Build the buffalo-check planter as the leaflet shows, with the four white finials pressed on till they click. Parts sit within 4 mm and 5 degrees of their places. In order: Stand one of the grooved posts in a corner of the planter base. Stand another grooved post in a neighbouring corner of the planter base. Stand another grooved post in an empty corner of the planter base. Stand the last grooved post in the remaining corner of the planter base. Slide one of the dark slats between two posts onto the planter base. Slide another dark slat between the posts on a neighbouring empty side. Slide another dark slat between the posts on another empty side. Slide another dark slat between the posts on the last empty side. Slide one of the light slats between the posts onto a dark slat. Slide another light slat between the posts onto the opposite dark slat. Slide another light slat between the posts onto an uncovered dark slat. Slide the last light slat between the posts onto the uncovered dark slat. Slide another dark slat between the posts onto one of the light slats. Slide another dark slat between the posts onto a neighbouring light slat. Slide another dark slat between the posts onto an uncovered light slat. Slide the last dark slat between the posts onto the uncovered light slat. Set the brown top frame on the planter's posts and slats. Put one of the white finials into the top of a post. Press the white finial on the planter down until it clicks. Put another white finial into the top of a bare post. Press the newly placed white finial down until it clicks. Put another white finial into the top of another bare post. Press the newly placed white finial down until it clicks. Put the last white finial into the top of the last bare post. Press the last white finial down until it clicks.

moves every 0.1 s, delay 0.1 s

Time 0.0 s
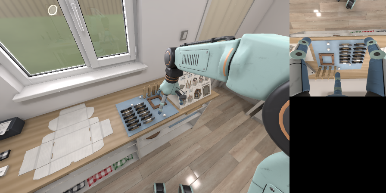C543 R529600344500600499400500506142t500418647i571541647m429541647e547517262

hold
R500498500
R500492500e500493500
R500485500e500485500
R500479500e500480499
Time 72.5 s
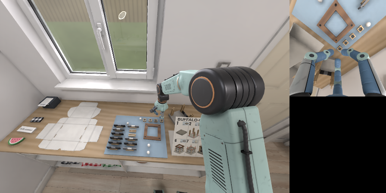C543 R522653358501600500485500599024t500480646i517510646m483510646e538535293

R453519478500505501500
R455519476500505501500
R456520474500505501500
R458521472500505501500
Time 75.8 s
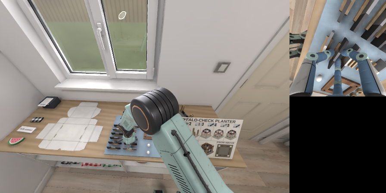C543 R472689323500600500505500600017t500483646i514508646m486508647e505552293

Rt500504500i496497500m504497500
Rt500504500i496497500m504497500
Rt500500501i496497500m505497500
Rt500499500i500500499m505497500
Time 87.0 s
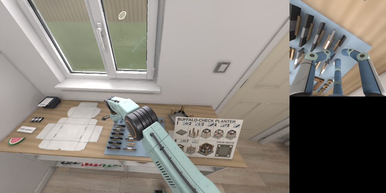C543 R444680360500600500505500600024t500480647i517510647m483510646e496581301

hold
R500505500
R500510501
R500515501
R500517501
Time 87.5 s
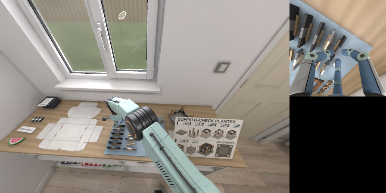C543 R444683361500600500505500600024t500480647i517510647m483510646e495584302

R501516501
R500513501
R500507501
hold
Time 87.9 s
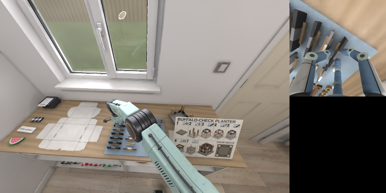C543 R444689361500600500505500600024t500480647i517510647m483510646e495588302

hold
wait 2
Rt500505500i496497500m504497500
hold
Rt500505500i496497500m504497500
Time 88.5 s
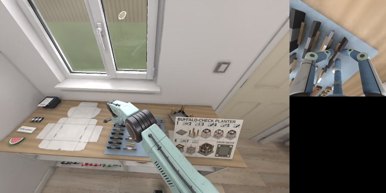C543 R444689361500600500505500600020t500482647i516509647m484509647e495588302

Rt500505500i495497500m504498500
Rt500505500m504498500
Rt500505500i495498500m504498500
Rt500499500i495497500m505497500
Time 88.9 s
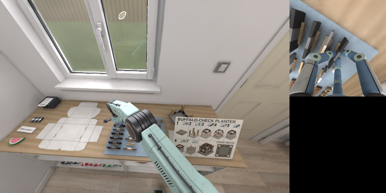C543 R444689361500600500505500600010t500487647i511507647m489507647e495588302

Rt500499499i495496499m500500499
Ri494496499m499500499
Rt500510496i491494494m510494494
Rt500525486i475484479m527484480
